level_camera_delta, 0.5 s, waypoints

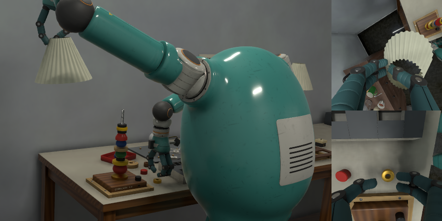R 9 572 1683, -1 100 0, 55 0 -83, 34, tips 0 -26 129, 12 25 130, -12 25 130. L -336 99 1445, -21 98 -2, 97 22 9, 0, tips 0 9 145, 12 -6 146, -12 -6 146. Base. Camera 601, 1 19 98, 100 -7 0

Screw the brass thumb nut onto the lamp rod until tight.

R500528498500500500499t500500500i500500500m500499500 L500500500t500493497i500507497m500505498 B500500500
